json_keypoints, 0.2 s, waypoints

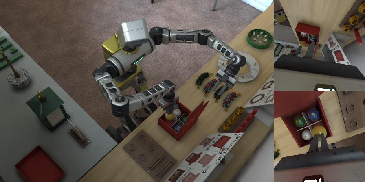R 420 -50 991, 20 -4 -98, -16 -99 0, 10. L 548 209 1068, 0 -57 -82, 100 1 0, 30. Base. Camera 795 -673 2299, -39 38 -84, 70 71 -1
{"right": {"points": [395.4, -45.6, 1108.2, 422.4, -35.4, 990.8, 417.5, -65.1, 990.9]}, "left": {"points": [547.8, 277.2, 1166.5, 573.2, 208.8, 1068.0, 522.9, 208.4, 1068.1]}, "base": [0.0, 0.0, 0.000]}

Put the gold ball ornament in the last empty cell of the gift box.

{"right": {"points": [395.1, -46.3, 1102.3, 421.8, -37.4, 984.8, 417.5, -64.2, 985.0]}, "left": {"points": [547.8, 277.1, 1166.2, 573.2, 208.7, 1067.6, 522.9, 208.3, 1067.8]}}
